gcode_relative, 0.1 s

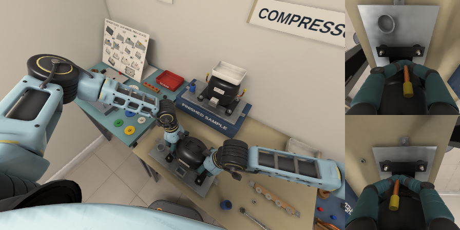R 332 -79 901, 12 18 -98, -91 42 -4, 0, tips 18 -11 129, 19 -3 127, -19 47 131, -19 -45 131. L 394 51 899, -7 -24 -97, 91 -41 3, 0, tips 18 7 128, 19 2 127, -19 -49 133, -19 43 132. Base. Camera 131 16 1492, 57 13 -81, 22 -97 0

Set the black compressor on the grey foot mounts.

T1 G91 G1 X0.5 Y0.7 Z0.0
T2 G91 G1 X-0.6 Y1.5 Z-0.2
